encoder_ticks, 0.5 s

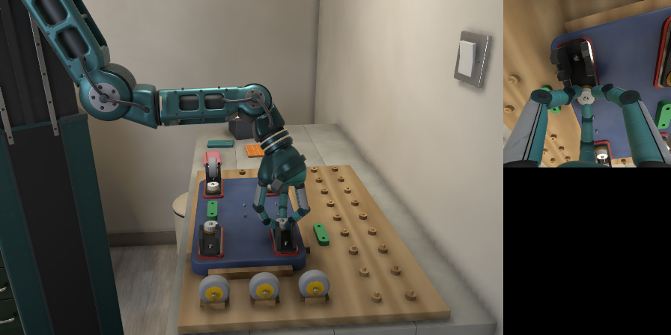R joints -61 15 75 -31 -64 -127, 335 355 876, -1 0 -100, -97 -26 1, 19, tips 0 -18 151, 14 8 150, -17 10 151. Torso joints 827. Base. Camera 922 -137 1323, -75 53 -40, 59 81 -1
1357,2224,2896,1700,1323,605,19,0,-18,151,14,8,150,-17,10,151,827,0,0,2048

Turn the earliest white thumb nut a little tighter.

1343,2243,2868,1651,1272,720,4,0,9,135,-15,-9,128,16,-9,127,827,0,0,2048
